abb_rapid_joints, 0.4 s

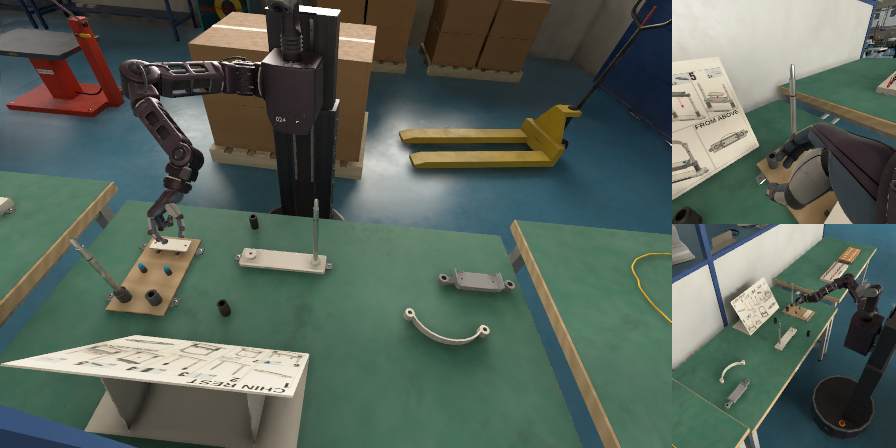R joints 107 41 -123 102 -139 57 -24, 628 -164 154, 52 44 -73, 58 -81 -7, 26, tips 12 20 104, 20 59 105, 5 59 105, -8 34 55, -18 33 50. Torso joints 556. Base. Camera 1042 284 741, -68 -7 -73, -16 98 6
MoveAbsJ [107.0,41.1,-123.3,102.1,-139.0,57.2,-24.5], vmax, fine, tool0;
g_MoveTo 26.0;
Set_thumb [12.2,20.3,104.4];
Set_index [20.1,58.9,105.3];
Set_middle [5.3,58.8,105.2];
Set_ring [-8.3,33.6,55.3];
Set_little [-17.9,33.0,50.2];
Set_torso [556.2];
Set_base [0.0,0.0,0.0];

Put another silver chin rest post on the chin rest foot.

MoveAbsJ [105.3,43.6,-124.7,86.9,-134.9,48.7,-35.8], vmax, fine, tool0;
g_MoveTo 26.2;
Set_thumb [12.1,20.4,104.2];
Set_index [19.4,58.3,104.8];
Set_middle [5.3,59.0,105.2];
Set_ring [-8.3,33.5,55.4];
Set_little [-17.7,33.1,50.3];
Set_base [-0.1,0.2,0.0];
